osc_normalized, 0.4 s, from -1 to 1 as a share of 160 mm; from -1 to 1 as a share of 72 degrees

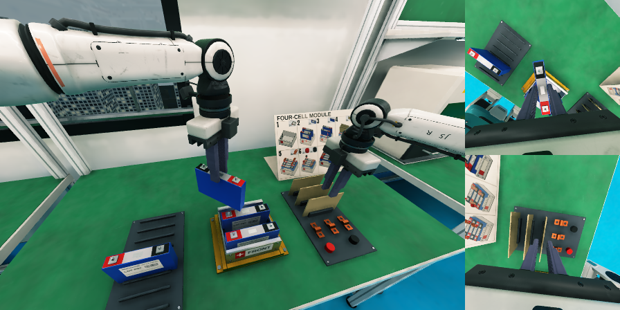R 434 -406 130, 0 0 -100, -100 -3 0, 22. L 469 -48 239, -1 0 -100, 75 -66 -1, 27. Base. Camera 157 -18 520, 80 -17 -58, -21 -98 0

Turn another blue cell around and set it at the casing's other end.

[0.000, 0.000, 0.000, 0.000, 0.000, 0.000, 0.65, -0.049, -0.294, -0.005, 0.004, -0.001, 0.401, 0.99, 0.000, 0.000, 0.000]
